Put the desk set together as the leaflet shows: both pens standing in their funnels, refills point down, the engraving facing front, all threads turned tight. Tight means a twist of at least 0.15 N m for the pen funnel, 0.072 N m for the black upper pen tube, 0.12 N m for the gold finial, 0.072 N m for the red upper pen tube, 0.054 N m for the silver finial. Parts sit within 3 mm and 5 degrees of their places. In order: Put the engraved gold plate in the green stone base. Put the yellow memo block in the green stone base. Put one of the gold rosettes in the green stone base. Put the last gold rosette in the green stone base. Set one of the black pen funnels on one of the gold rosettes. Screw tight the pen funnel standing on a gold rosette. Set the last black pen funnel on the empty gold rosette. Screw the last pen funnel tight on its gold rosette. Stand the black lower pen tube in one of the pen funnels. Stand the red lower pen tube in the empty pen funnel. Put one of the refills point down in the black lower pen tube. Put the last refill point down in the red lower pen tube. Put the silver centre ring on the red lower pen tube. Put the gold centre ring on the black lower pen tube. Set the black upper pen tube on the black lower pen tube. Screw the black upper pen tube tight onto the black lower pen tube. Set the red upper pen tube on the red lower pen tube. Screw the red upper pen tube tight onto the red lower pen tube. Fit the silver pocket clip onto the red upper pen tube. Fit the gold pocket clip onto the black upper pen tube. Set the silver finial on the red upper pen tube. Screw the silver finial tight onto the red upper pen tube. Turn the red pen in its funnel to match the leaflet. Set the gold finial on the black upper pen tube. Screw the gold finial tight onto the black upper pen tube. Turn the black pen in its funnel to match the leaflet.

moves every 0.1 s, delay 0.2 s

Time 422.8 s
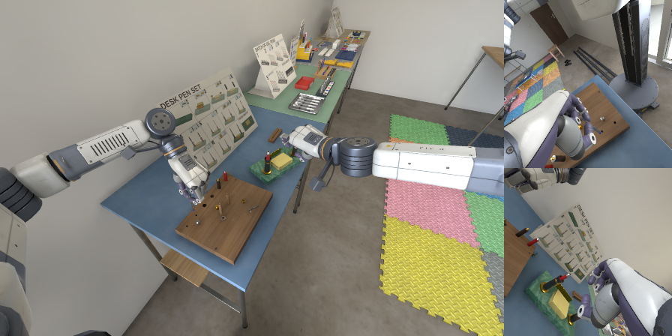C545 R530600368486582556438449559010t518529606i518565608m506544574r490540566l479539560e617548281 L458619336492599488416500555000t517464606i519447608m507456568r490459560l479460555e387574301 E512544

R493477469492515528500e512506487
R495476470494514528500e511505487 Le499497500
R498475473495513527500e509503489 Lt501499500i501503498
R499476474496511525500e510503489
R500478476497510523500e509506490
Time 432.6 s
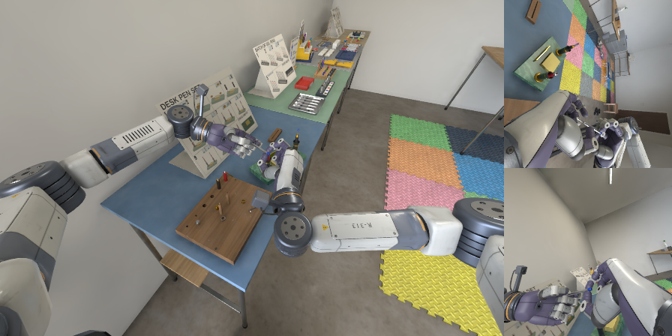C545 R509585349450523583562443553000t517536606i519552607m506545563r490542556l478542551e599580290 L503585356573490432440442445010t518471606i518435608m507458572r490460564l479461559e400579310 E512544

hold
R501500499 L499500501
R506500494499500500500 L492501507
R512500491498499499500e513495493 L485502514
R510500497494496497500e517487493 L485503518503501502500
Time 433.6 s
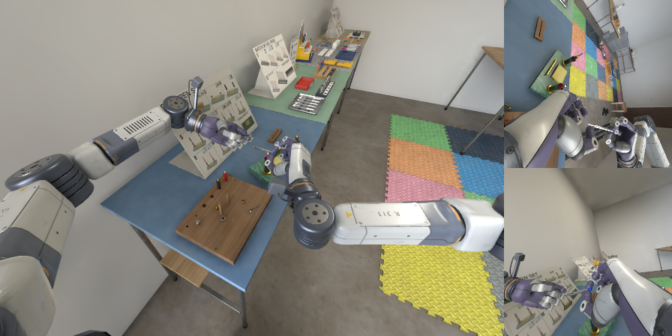C545 R513586352444544570548448571000t517536606i519552607m506545563r490543556l478542551e609570287 L496588366568506427440447440010t518471606i518435608m507456574r490460566l479461559e406576315 E512544

R502501518488489489500e507464498 L497503514516507506500
R501501518489490488500 L497503514516506506500
R501500518489490487500 L498503514516506505500
R501501518490490487500 L497503514516507505500
R501501518491490486500 L498504513516507506500
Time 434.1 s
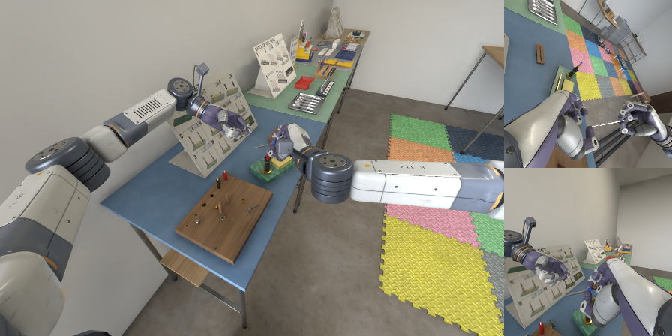C545 R514587361445569547522458588000t517536606i519552607m506545563r490543556l478542551e611551286 L494589373557535425437459433010t518471606i518435608m507456574r490460566l479461559e414570320 E512544

R500502518492490486500e484459505 L498503514516506506500e511486506
R500501517493490485500e479457505 L497503514516506505500
R500502517493490485500e474458505 L497503513516506505500
R500502517494490484500 L498503512517506505500
R500502517496490484500 L498503513516506505500
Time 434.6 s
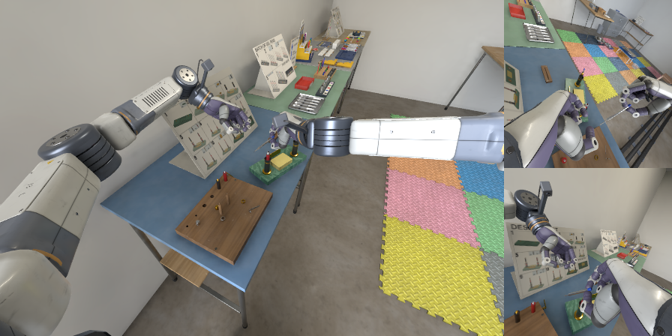C545 R514590369459587526495469595000t517536606i519552607m506545563r490543556l478542551e601531289 L492593381543561434432473431010t518471606i518435608m507456574r490460566l479461559e420565323 E512544

R499502517497491484500e467476506 L497504512516507505500
R499501518498491484500e475493509 L498504513517507505500
R499502517498490484500e485509511 L498504513516506505500
R499504516499490483500e489517512 L498504512516506505500
R499505515500490483500 L498504512516506504500
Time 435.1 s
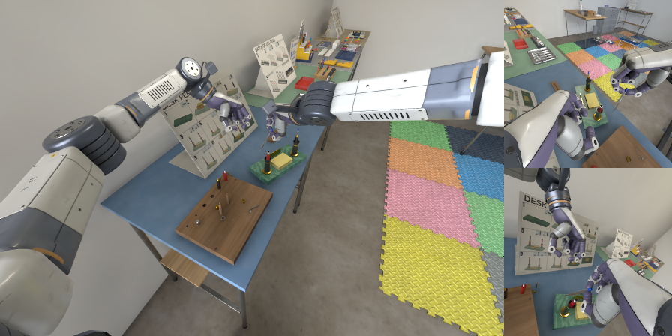C545 R515591379483597516470479593000t517536606i519552607m506545563r490543556l478542551e587523293 L490596389529582451426487434010t518471606i518435608m507456574r490460566l479461559e423562324 E512544

R499504514501490484500 L497503511515506504500
R499502513502491486500 L497503510514505504500
R500502511503493489500 L498503508512504503500
R500502508502495492500 L499503506508503502500
R500502505502496494500 L499502504505503501500
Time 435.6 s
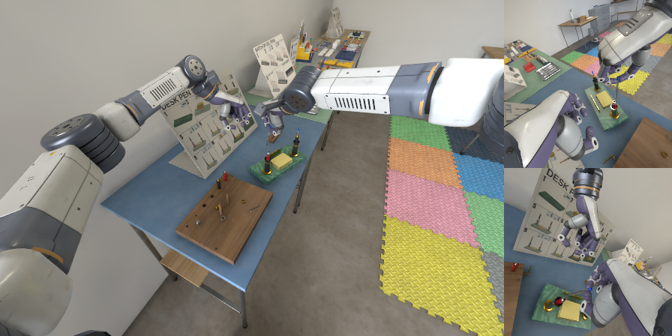C545 R515593386507598517451488586000t517536606i519552607m506545563r490543556l478542551e579528298 L488598395518594472420498440010t518471606i518435608m507456574r490460566l479461559e422562324 E512544

L499501502503501501500
R500500501t501505498i500496499
hold
hold
hold
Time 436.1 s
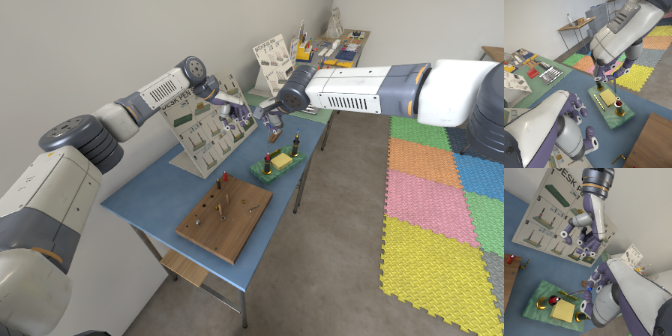C545 R515593388512597519447489584000t518537606i519552608m506545563r490543556l478542551e577528299 L488599396516596477419500442010t518471606i518435608m507456574r490460566l479461559e422562324 E512544

R500503500497500500500
R500505499494500499500
R500504499495500499500
R500501500498500500500
hold
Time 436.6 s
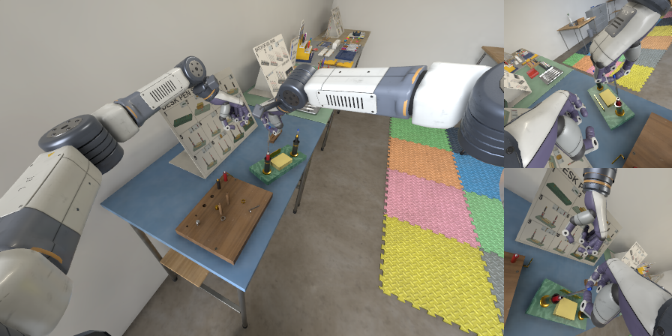C545 R515595387512598514447495585000t518537606i519552609m506545563r490543556l478542551e576531299 L488599396516596477419500442010t518471606i518435608m507456574r490460566l479461559e422562324 E512544

hold
hold
R500500500501500500500
R500500500502500501500
hold
hold
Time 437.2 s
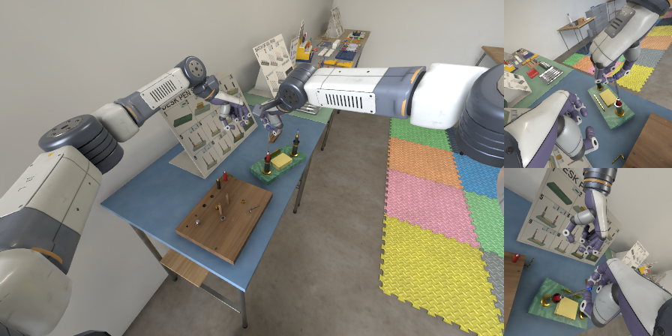C545 R515594387512598514447494585000t518537606i519552609m506545563r490543556l478542551e577530299 L488599396516596477419500442010t518471606i518435608m507456574r490460566l479461559e422562324 E512544

hold
Rt501504498i501495497
hold
hold
R500499499502500499500
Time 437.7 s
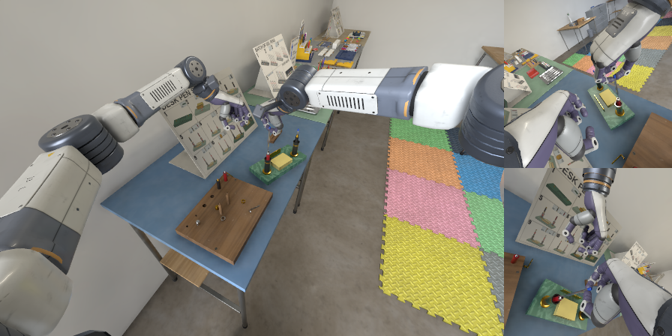C545 R515594387511598515447493585000t518537606i519552608m506545563r490543556l478542551e577530299 L488599396516596477419500442010t518471606i518435608m507456574r490460566l479461559e422562324 E512544

R500499498503500498500
hold
R500500499501500499500
hold
hold
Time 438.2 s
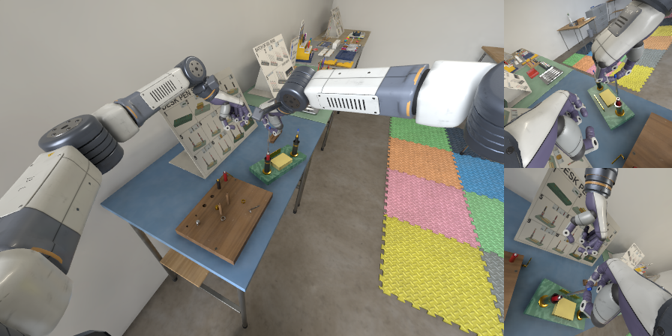C545 R516594387513598518447491584000t518537606i519552608m506545563r490543556l478542551e577529299 L488599396516596477419500442010t518471606i518435608m507456574r490460566l479461559e422562324 E512544

hold
R500500501498500501500
R500500501497500501500
R500500501497500500500
hold
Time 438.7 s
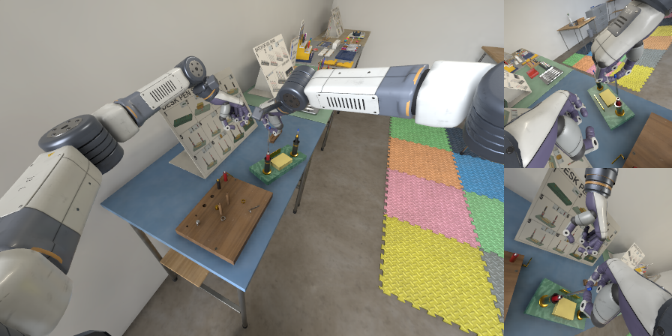C545 R516594387512598516447493584000t518537606i519552608m506545563r490543556l478542551e577530299 L488599396516596477419500442010t518471606i518435608m507456574r490460566l479461559e422562324 E512544

R500500500500500500500
hold
hold
hold
hold
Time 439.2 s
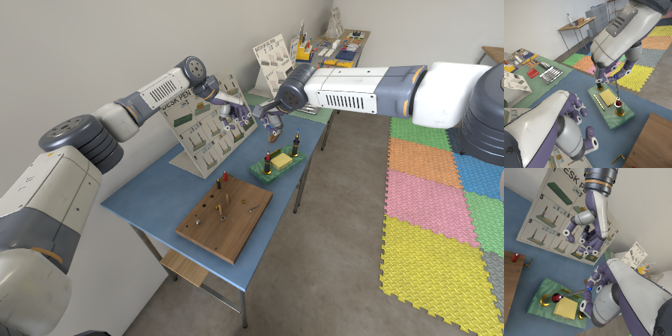C545 R516594387513598515447494584000t518537606i519552608m506545563r490543556l478542551e577530299 L488599396516596477419500442010t518471606i518435608m507456574r490460566l479461559e422562324 E512544

R500501500
R500502500
R500503500
R500504500
R500505500
R500506500
R500506500
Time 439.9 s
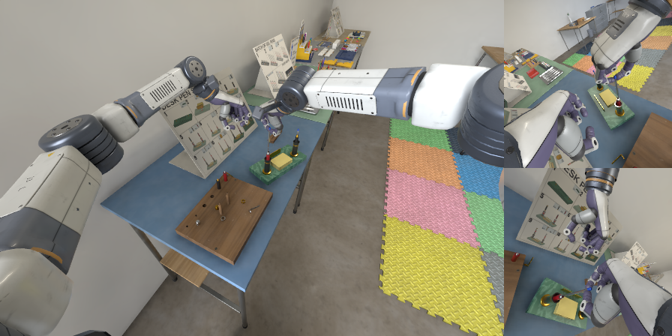C545 R516596387513598515447494584000t518537606i519552608m506545563r490543556l478542551e577531300 L488599396516596477419500442010t518471606i518435608m507456574r490460566l479461559e422562324 E512544

R500504500
hold
Rt500503499i501495497
hold
hold
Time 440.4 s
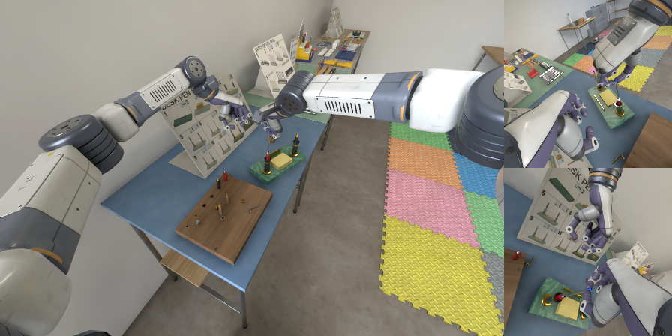C545 R516597387513598515447494584000t518537606i519552608m506545563r490543556l478542551e577532300 L488599396516596477419500442010t518471606i518435608m507456574r490460566l479461559e422562324 E512544

R500503500501500500500 L499503493501504500500t500502500i500498500
R499507500 L498506484501508500500
R499510500501500499500 L497508476502512501500i500499500
R499512500 L496510471502514501500
R499515500e501512503 L496512467502516501500e480505491
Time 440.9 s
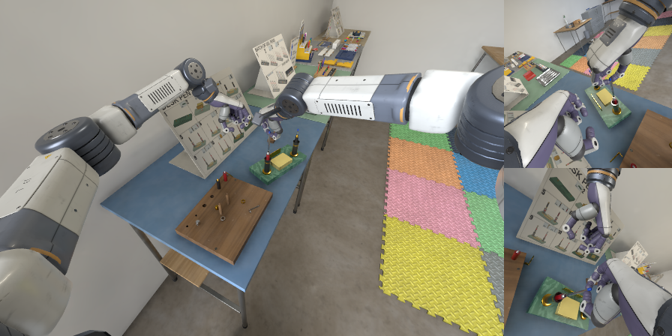C545 R516599387513598516447493584000t518536606i519552608m506545563r490543556l478542551e576532300 L487600393515596477416500446012t518472606i518434608m507456574r490460566l479461559e419563323 E512544

R500517500e503517504 L495513465502517501500
R501517501e502515503 L495512464503517501500
R500516500 L495513463503518501500
R499514500 L495513463503518501500
R499512500 L495512463502517500500
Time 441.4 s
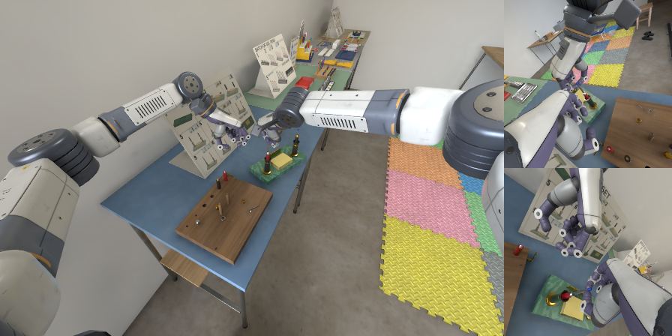C545 R515608387513598516447493584000t518536606i519552608m506545563r490543556l478542551e577539301 L484606373505598480403500476013t518473606i518434608m507456574r490460566l479461559e406567317 E512544

R500509500 L495512463502517500500
R501506500 L495513463502518500500
R501503500 L495513464503518500500e487504490
L495513464503518499500e487503490
L495511469502517499500
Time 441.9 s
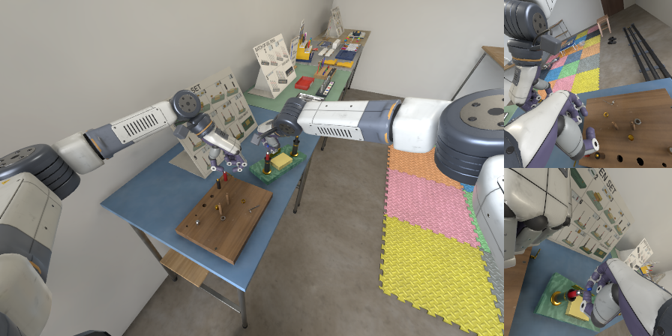C545 R515613387513598516447493584000t518536606i519552608m506545563r490543556l478542551e576541302 L482613354498599485400500509013t518473606i518434608m507456574r490460566l479461559e399571311 E512544

L496511474502517499500
L497512477502516499500
L497514478502515499500
L497519480502513499500
L497523484501510499500
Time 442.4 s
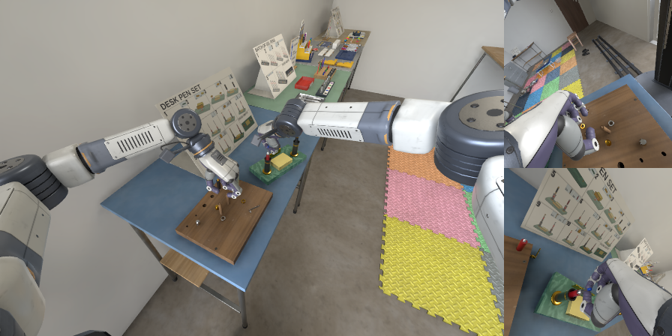C545 R515613387513598516447493584000t518536606i519552608m506545563r490543556l478542551e576541302 L479620338496600491408500540013t518473606i518434608m507456574r490460566l479461559e395574308 E512544

L498520491501508500500
L500514497501506500500
hold
L500502500
hold
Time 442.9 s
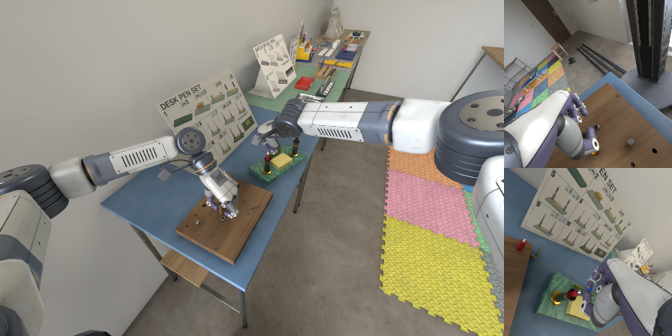C545 R515613387513598516447493584000t518536606i519552608m506545563r490543556l478542551e576541302 L479630333496600494416500554013t518473606i518434608m507456574r490460566l479461559e395578307 E512544

hold
hold
Ri501496498
Rt500501499i500499499
Rt500499500i500501500
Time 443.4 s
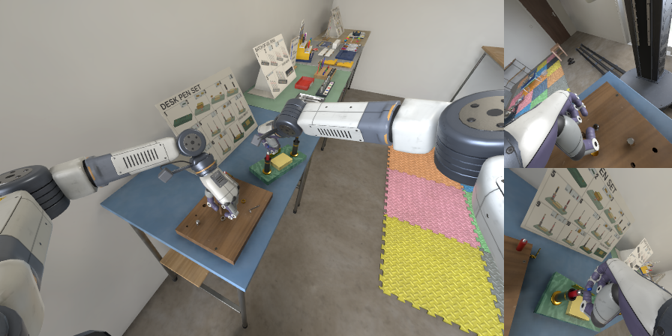C545 R515613387513598516447493584000t518536606i519552608m506545563r490543556l478542551e576541302 L478630333496600494416500554013t518473606i518434608m507456574r490460566l479461559e395578307 E512544

Rt500497500i499503500
Rt500494502i499505500
Rt500489501i499514499m500499505r500498504l500498504
Rt500494500i499511500m500499504r500499504l500499503
Rt500499499i499507500m500498508r500498507l501498506
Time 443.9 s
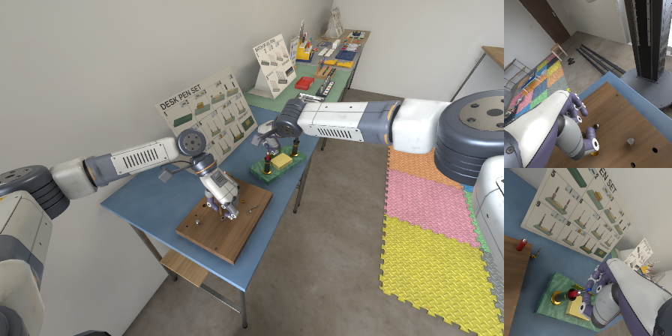C545 R515613387513598517447493584003t518532607i519556608m506545563r490543556l478542551e576541302 L478630333496600494416500554013t518473606i518434608m507456574r490460566l479461559e395578307 E512544

Rm500500506l501500503
Rm500500506r500500504l500500503
Rr500500502l500500502
Rm500500502r500500502
hold
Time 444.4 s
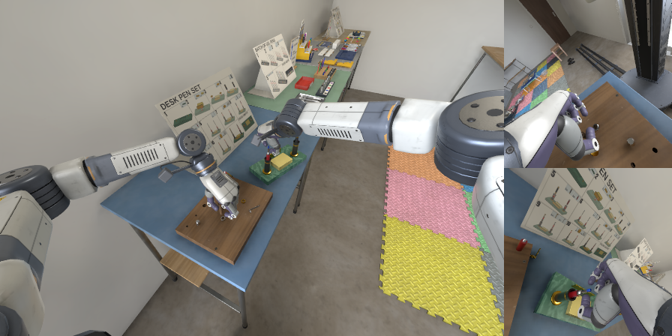C545 R515613387513598517447493584010t518529607i517565608m506543573r490541564l478540558e576541302 L478630333496600494416500554013t518473606i518434608m507456574r490460566l479461559e395578307 E512544

Rr500500502l501500501 L500501500
L500506500
L500512500
Rl500499501 L500515500e501503500
L501516500e502504500
L501514500e502504500
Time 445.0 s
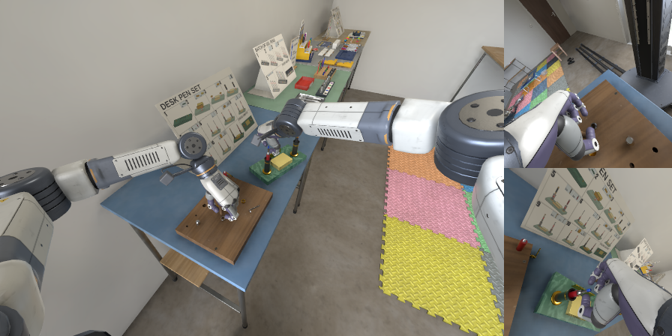C545 R515613387513598517447493584010t518529607i517565608m506543574r490541566l479540559e576541302 L478634333496600494416500554013t518473606i518434608m507456574r490460566l479461559e396579307 E512544

L500511499
L500506500
hold
hold
Lt500495500i500505500
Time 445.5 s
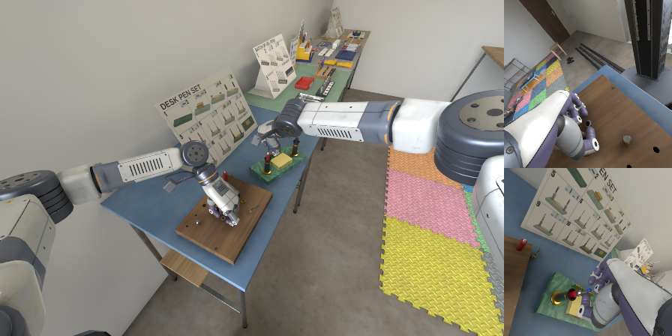C545 R515613387513598516447493584010t518529607i517565608m506543574r490541566l478539560e577541302 L479639333496600494416500554013t518473606i518434608m507456574r490460566l479461559e396581307 E512544

hold
hold
Li501505500
Lt500499500i501505500
Lt500499500i501505500
Lt500497500i500505500
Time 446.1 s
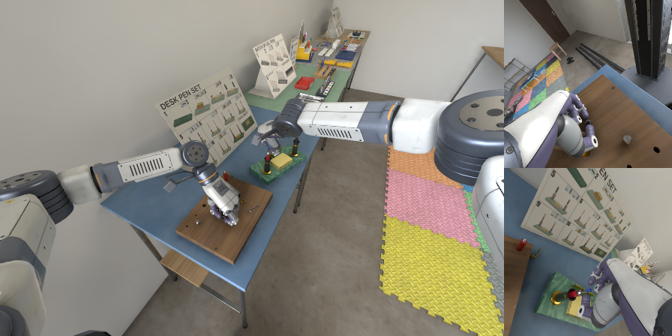C545 R515613387513598517447493584010t518529607i517565608m506543574r490541566l478539560e576541302 L479639333496600494416500554005t518468606i518440608m507456574r490460566l479461559e396581307 E512544

Lt500501500i500501500
Lt500498498i500502498m500500499r500500499
Lt500496497i501504497m500500497r500500497l500500497
Ll501500497
Lt500496498i501506497m500500497r500500497
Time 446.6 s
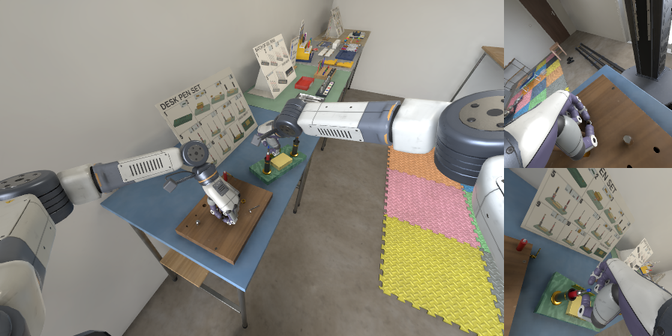C545 R515613387513598517447493584010t518529607i517565608m506543574r490541566l478539560e576541302 L479638333496600494416500554004t518468607i518443608m507456574r490460566l479461559e396581307 E512544

Lm500500497r500500497l501499498
Lm500500497l500500498
Lm500500497r499500497l500500498
R500498500 L500498500m500500497r499500497l500500498
R499489499 L500489500
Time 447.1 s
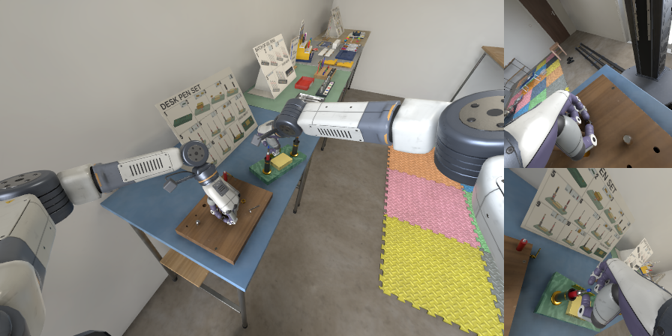C545 R515613387513598517447493584010t518529607i517565608m506543574r490541566l478539560e576541302 L479639333496600494416500554003t518467606i518442608m507456569r491460561l479460555e396581307 E512544

R500480496 L500476500m500500497r500499497l500499498
R507479489499503501500 L500464500
R516483480497507503500e520479489 L501456501500501500500m500500497
R527488473495510505500e529479485 L504451506m500499498r500499499l500499499
R533493468494512506500e535482481 L508450511
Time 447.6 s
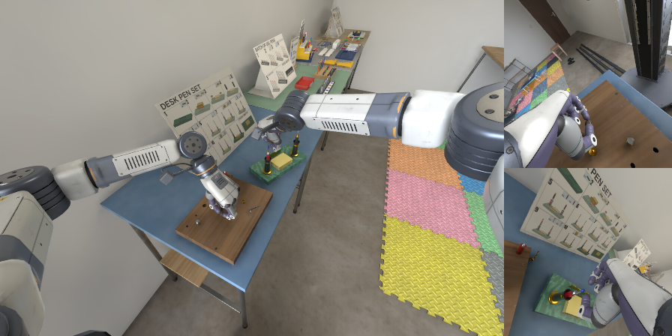C545 R517606384513598515450493586010t518529607i517565608m506543574r490541566l478539560e582535299 L479627333496600494416500554003t518467606i518442608m507456565r490459557l479460552e395576307 E512544

R536495466494513506500 L514454519
R534495467494512506500 L518460525500499500500r500498499l500499499
R530497472495510505500 L518471525500492500500e520486515
R524498476496509504500 L516482523500486500500e512488509
R517498482497507503500 L514490522500483500500
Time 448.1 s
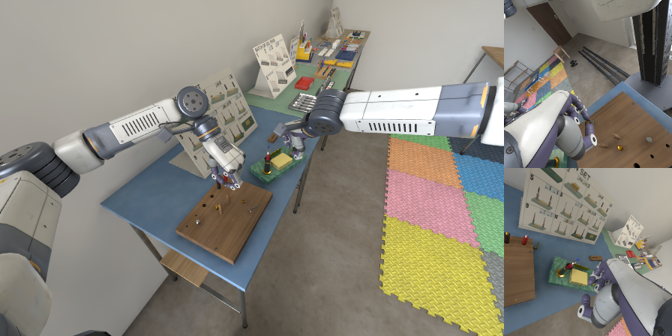C545 R534602367504600504470497595010t518529607i517565608m506543574r490541566l478539560e600528288 L485603342497600494415500553003t518467606i518442608m507455563r490458556l478458551e404567315 E512544

R511498488498504502500 L514493523500481500500
R506499494498502501500 L516495524500481500500
L517497525500482500500
R501500501500500500500 L518500527500482500500
L519502529501481500500
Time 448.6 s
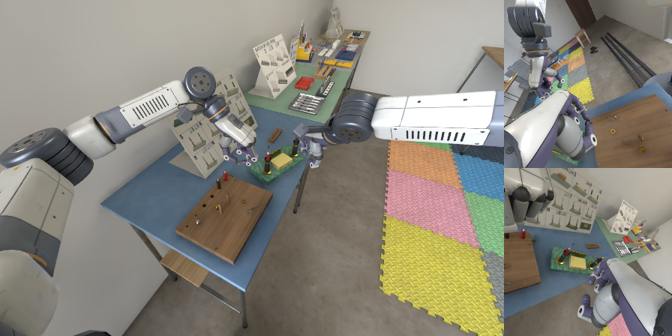C545 R541601359500600500479500598010t518529607i517565608m506543574r490541566l478539560e606527283 L494598355498600493403500522003t518467606i518442608m507455563r490457556l478458551e409565319 E512544

R500501500 L521504531501481500500e517494508
L523506533501481500500
L523507534501481500500
L523508533500482500500
L520508530500484500500
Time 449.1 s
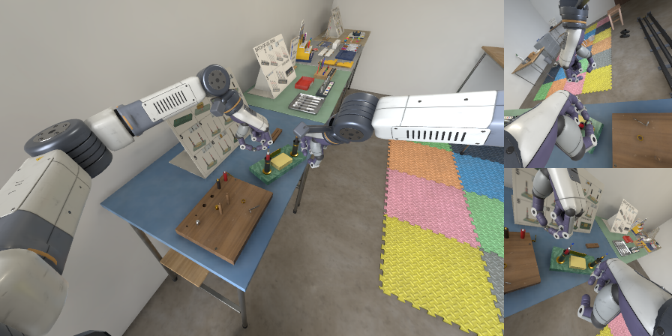C545 R541601359500600500479500598010t518529607i517565608m506543574r490541566l478539560e607527284 L505599371500600492401500488003t518467606i518442608m507455563r490457556l478458551e420563324 E512544

L517507524501487500500
L512505518501491500500
L508503512501494500500
L504502506501496500500
hold
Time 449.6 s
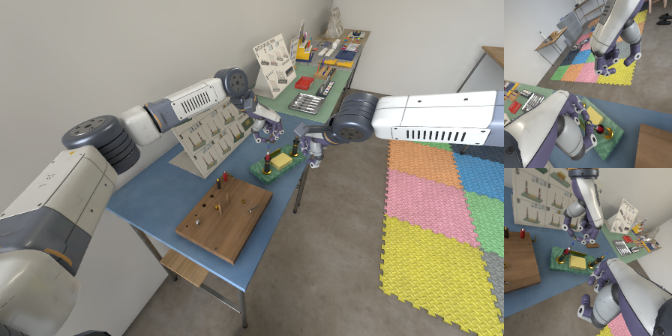C545 R541601359500600500479500598010t518529607i517565608m506543574r490541566l478539560e606527283 L514603384502600492407499464003t518467606i518442608m507455563r490457556l478458551e431563326 E512544

L500500500
hold
hold
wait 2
L500504499
L500507499
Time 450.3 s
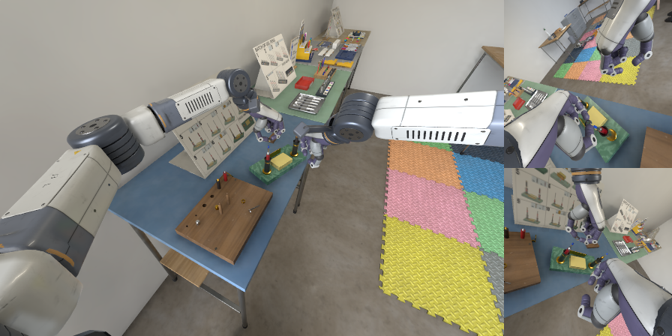C545 R541601359500600500479500598010t518529607i517565608m506543574r490541566l478539560e607527283 L514603385502600493407500462003t518467606i518442608m507455563r490457556l478458551e431563326 E512544

L500509499
L500509500
L500509500
L500507500
L500506500
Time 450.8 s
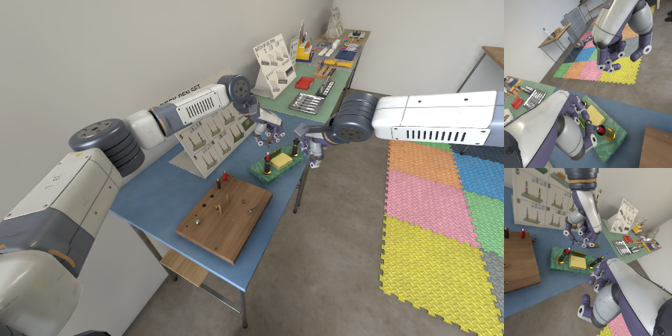C545 R541601359500600500479500598010t518529607i517565608m506543574r490541566l478539560e607527283 L514607385502600493407500462003t518467606i518442608m507455563r490457556l478458551e431565326 E512544

L500506500500500499500
L500506501496500498500
L499507502491500496500
R500500500 L499508502488500495500e511504501
L499509502488500495500
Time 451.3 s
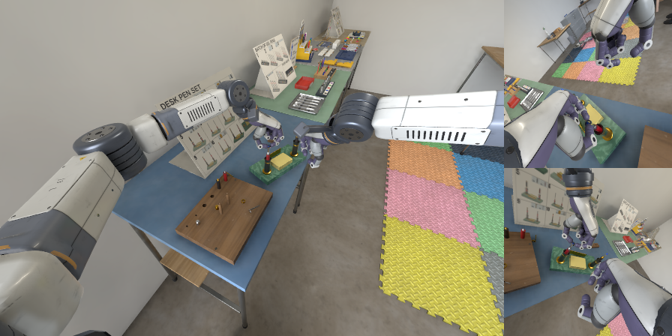C545 R541601359500600500479500598010t518529607i517565608m506543574r490541566l478539560e607527284 L514611385506599487407500462003t518467606i518442608m507455563r490457556l478458551e433568326 E512544

L500507502490501496500
L500506501493500497500
L500504501496500499500
L499503500499500500500
hold
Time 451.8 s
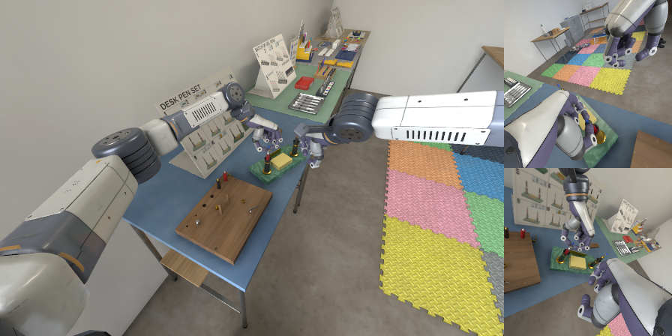C545 R541601359500600500479500598010t518529607i517565608m506543574r490541566l478539560e607527283 L514614385512595471407500463003t518467606i518442608m507455563r490457556l478458551e439570326 E512544

L500501500
L500501500
L501502499
L501501498502500501500t499497498
L501500497504500502500
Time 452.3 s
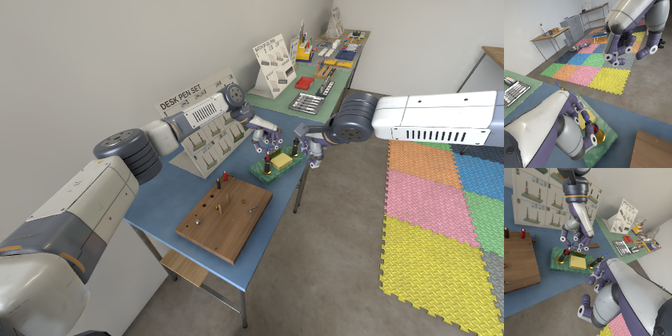C545 R541601359500600500479500598010t518529607i517565608m506543574r490541566l478539560e607527283 L514615385512595471407500462003t518467606i518442608m507455563r490457556l478458551e438571326 E512544

L500500498508500503500
L500500498511500504500
L501500499513500505500
L501500500512500504500
L500501500507500503500
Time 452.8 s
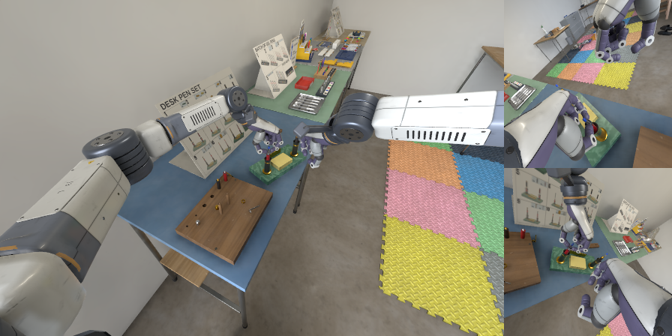C545 R541601359500600500479500598010t518529607i517565608m506543574r490541566l478539560e607527283 L514616385506599484407500462003t517467606i518442608m507455563r490457556l478458551e434570326 E512544

L499502501
L500501501501500500500
hold
hold
L500502500499500500500
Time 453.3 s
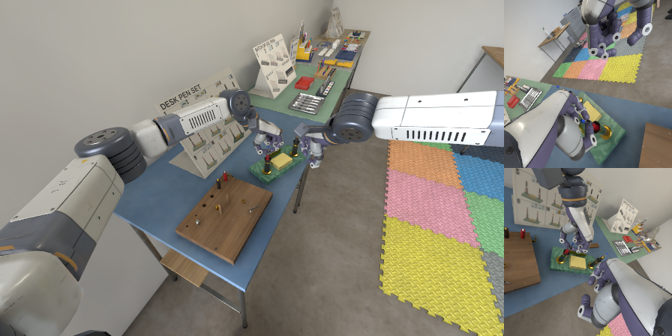C545 R541601359500600500479500598010t518529607i517565608m506543574r490541566l478539560e607527283 L514616385503600494407500462003t517467606i518442608m507455563r490457556l478458551e431569325 E512544

L500504500498500500500
L500504500
L500503501t500498499i501505497
Lt500499500i500502499
Lt500501500i500499500
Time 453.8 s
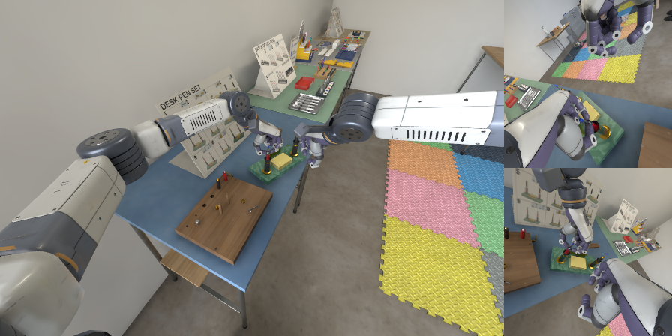C545 R541601359500600500479500598010t518529607i517565608m506543574r490541566l478539560e607527283 L514617385503600492407500462003t517467607i518442608m507455563r490457556l478458551e432570325 E512544

Lt500503500i500496500
Lt500506500i499494500
Li499492500m500501505r500502504l500502504
Lt500503500m500501506l500501503
Lm500500506r500502507l501502506
